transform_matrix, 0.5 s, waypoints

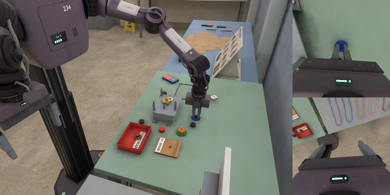R 417 -359 360, 0 0 -100, 0 -100 0, 110. L 596 291 19, 0 0 -100, 98 21 0, 13. Base. Camera 845 -512 711, -46 68 -58, 85 53 -5
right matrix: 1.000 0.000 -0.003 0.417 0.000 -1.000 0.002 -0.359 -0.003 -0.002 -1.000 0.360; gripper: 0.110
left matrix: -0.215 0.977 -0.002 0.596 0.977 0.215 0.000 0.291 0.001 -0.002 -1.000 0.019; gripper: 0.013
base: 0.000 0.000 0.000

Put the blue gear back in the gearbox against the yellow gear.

right matrix: 1.000 0.000 -0.002 0.417 0.000 -1.000 0.001 -0.359 -0.002 -0.001 -1.000 0.360
left matrix: -0.216 0.976 0.000 0.595 0.976 0.216 0.000 0.291 0.000 -0.001 -1.000 0.040; gripper: 0.000
